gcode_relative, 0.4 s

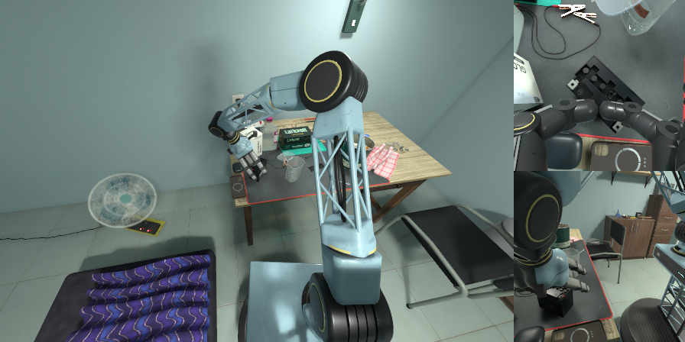R 668 240 857, 11 -50 -86, -96 -28 3, 1, tips 0 -14 158, 30 108 170, 0 10 160, -30 106 171. Base. Head 2 48. Camera 19 206 1498, 67 2 -74, 3 -100 0

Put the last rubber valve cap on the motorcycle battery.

G91 G1 X-1.1 Y0.0 Z-1.8 A-24.4 B-6.9 C2.2 S0.0
